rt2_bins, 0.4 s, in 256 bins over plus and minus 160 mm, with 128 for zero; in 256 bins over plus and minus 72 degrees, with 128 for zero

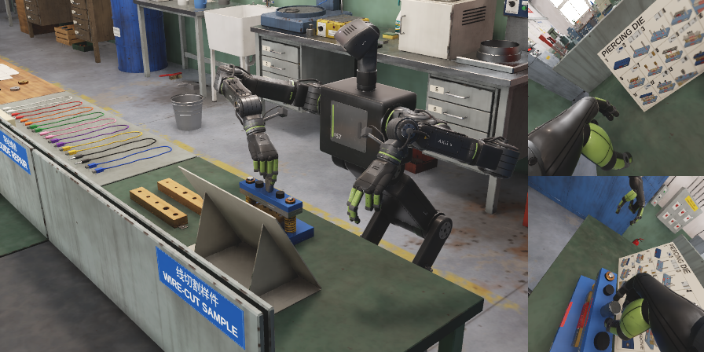R 437 3 172, 0 0 -100, 28 96 0, 20, tips 15 23 125, 15 71 126, 7 44 74, -10 41 66, -21 39 60. L 439 396 209, 0 0 -100, -100 -1 0, 68, tips 15 -5 124, 24 -88 126, 6 -89 125, -10 -40 66, -21 -39 59. Base. Camera 1504 1344 939, -56 -72 -41, -78 63 -3

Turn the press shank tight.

0 128 128 128 128 129 203 203 128 128 128 128 128 128 128 128 128 128 128 128 128 128 128 128 128 128 128 128 128 75 128 128 128 128 128 128 128 128 128 128 128 128 128 128 128 128 128 128
